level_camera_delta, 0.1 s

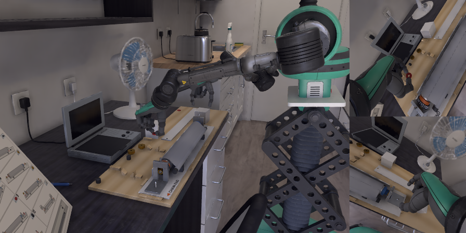R 117 377 1262, -5 98 -17, -94 1 33, 39, tips 15 10 124, 15 83 126, 6 44 74, -10 40 66, -22 39 59. L -67 374 892, 0 100 0, 66 0 -75, 6, tips 18 -32 107, 18 -61 108, 6 -44 65, -10 -43 57, -22 -41 52. Base. Camera 511, 0 33 94, 100 0 0

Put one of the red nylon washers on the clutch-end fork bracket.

R500500500t500500500i500500500m500500500r500500500l500500500 L492518444499487500494t500497498i501505498m500500500r500500500l501501501 B500500500
